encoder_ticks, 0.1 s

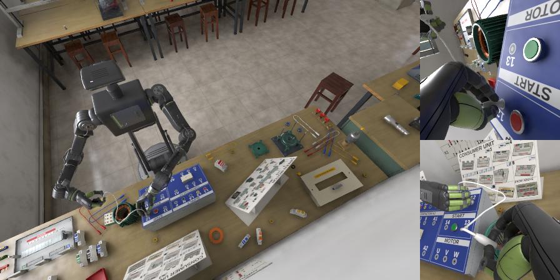R joints 2 42 18 107 96 -70 20, 439 -278 973, -1 87 -50, 100 4 4, 0, tips 18 35 106, 19 55 107, 7 45 63, -10 43 56, -22 42 51. L joints 69 12 -70 70 87 -45 -102, 612 -101 946, 74 -34 -58, 53 83 18, 2, tips 13 -41 123, 21 -58 126, 4 -59 126, -12 -51 122, -28 -54 109. Torso joints 412. Base. Camera 950 167 2018, -48 19 -86, 43 90 -4
2072,2523,2249,3260,3135,1255,2271,0,18,35,106,19,55,107,7,45,63,-10,43,56,-22,42,51,2837,2185,1255,2839,3033,1531,893,2,13,-41,123,21,-58,126,4,-59,126,-12,-51,122,-28,-54,109,412,0,0,2048

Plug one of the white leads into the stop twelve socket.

2072,2523,2249,3260,3135,1255,2271,0,19,46,101,21,45,102,6,44,63,-10,43,56,-21,41,52,2836,2184,1255,2839,3032,1533,892,3,15,-35,123,21,-61,125,4,-63,125,-12,-59,122,-28,-64,109,412,0,0,2048
